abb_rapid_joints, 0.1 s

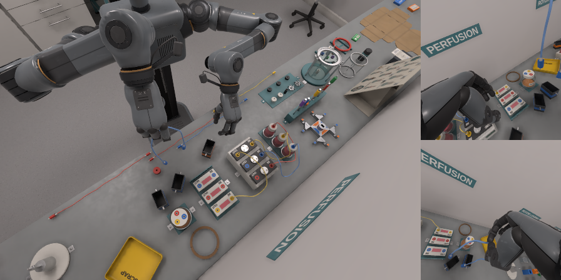R joints 103 62 -57 104 81 -105 75, 571 -123 1326, 0 0 -100, 97 -26 0, 0, tips 18 37 108, 24 50 109, 6 44 65, -13 42 58. L joints 63 71 -48 132 64 -73 82, 540 82 1123, 0 -30 -95, -100 0 0, 32, tips 17 -23 124, 26 -71 125, 6 -71 124, -13 -40 66. Torso joints 666. Base. Camera 809 -139 1780, -33 23 -92, 46 89 6
T_ROB_R: MoveAbsJ [102.8,62.2,-57.3,103.6,80.7,-104.8,74.8], vmax, fine, tool0;
T_ROB_R: g_MoveTo 0.0;
T_ROB_R: Set_thumb [17.5,36.6,107.8];
T_ROB_R: Set_index [24.2,49.9,109.3];
T_ROB_R: Set_middle [5.6,44.0,65.1];
T_ROB_R: Set_ring [-13.4,41.9,58.0];
T_ROB_L: MoveAbsJ [62.7,71.4,-48.0,132.1,63.8,-73.4,82.3], vmax, fine, tool0;
T_ROB_L: g_MoveTo 32.0;
T_ROB_L: Set_thumb [17.2,-22.6,123.5];
T_ROB_L: Set_index [25.7,-71.4,124.6];
T_ROB_L: Set_middle [5.6,-70.9,124.4];
T_ROB_L: Set_ring [-13.1,-40.3,66.4];
Set_torso [665.5];
Set_base [0.0,0.0,0.0];

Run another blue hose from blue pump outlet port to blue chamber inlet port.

T_ROB_R: MoveAbsJ [101.9,58.8,-58.9,104.0,78.6,-104.0,78.8], vmax, fine, tool0;
T_ROB_R: Set_thumb [17.6,41.0,106.0];
T_ROB_R: Set_index [23.2,45.4,106.5];
T_ROB_R: Set_middle [5.6,44.0,65.0];
T_ROB_R: Set_ring [-13.3,42.0,57.9];
T_ROB_L: MoveAbsJ [62.7,71.4,-48.1,132.2,63.7,-73.4,82.4], vmax, fine, tool0;
T_ROB_L: g_MoveTo 32.2;
T_ROB_L: Set_thumb [16.9,-23.0,124.1];
T_ROB_L: Set_index [26.0,-71.5,124.8];
T_ROB_L: Set_middle [5.6,-70.7,124.4];
T_ROB_L: Set_ring [-13.2,-40.2,66.5];
